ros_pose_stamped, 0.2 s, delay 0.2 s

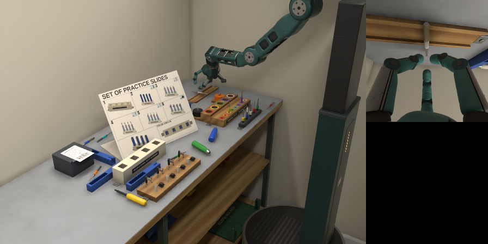R 669 -125 60, 55 8 -83, 29 92 28, 23, tips 0 -16 153, 13 8 152, -24 14 153. Base. Camera -468 1647 922, 51 -72 -46, -82 -57 -2
pose: {position: {x: 0.6686, y: -0.1252, z: 0.0604}, orientation: {x: 0.180, y: 0.940, z: 0.095, w: 0.275}}
gripper: {position: 0.0227}
thumb: {thumb_x: 0.0000, thumb_y: -0.0161, thumb_z: 0.1525}
index: {index_x: 0.0132, index_y: 0.0076, index_z: 0.1520}
middle: {middle_x: -0.0239, middle_y: 0.0138, middle_z: 0.1526}
base: {forward: 0.0000, left: 0.0000, turn_left: 0.000}

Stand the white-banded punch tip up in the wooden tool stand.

pose: {position: {x: 0.6688, y: -0.1257, z: 0.0488}, orientation: {x: 0.180, y: 0.940, z: 0.095, w: 0.275}}
gripper: {position: 0.0229}
thumb: {thumb_x: 0.0000, thumb_y: -0.0163, thumb_z: 0.1527}
index: {index_x: 0.0136, index_y: 0.0076, index_z: 0.1522}
middle: {middle_x: -0.0237, middle_y: 0.0139, middle_z: 0.1527}
base: {forward: 0.0001, left: 0.0000, turn_left: 0.000}
